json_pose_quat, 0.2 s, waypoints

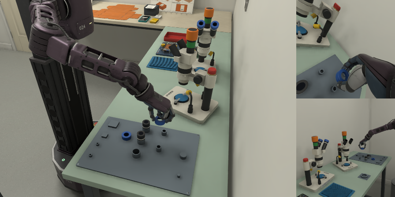R 616 -289 123, 0 0 -100, 93 36 1, 30, tips 13 17 104, 21 58 106, 6 60 105, -9 35 47, -18 35 43. Base. Camera 830 -863 651, -34 74 -59, 91 42 0
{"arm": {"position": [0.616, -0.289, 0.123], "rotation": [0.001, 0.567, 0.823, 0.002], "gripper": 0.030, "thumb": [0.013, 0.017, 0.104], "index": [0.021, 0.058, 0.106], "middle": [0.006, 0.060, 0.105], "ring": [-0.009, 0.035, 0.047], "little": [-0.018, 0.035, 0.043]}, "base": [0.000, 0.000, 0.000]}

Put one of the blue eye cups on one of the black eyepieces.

{"arm": {"position": [0.616, -0.288, 0.123], "rotation": [0.001, 0.568, 0.823, 0.002], "gripper": 0.015, "thumb": [0.014, 0.035, 0.100], "index": [0.019, 0.049, 0.103], "middle": [0.005, 0.052, 0.103], "ring": [-0.009, 0.036, 0.047]}, "base": [-0.023, 0.038, -0.101]}
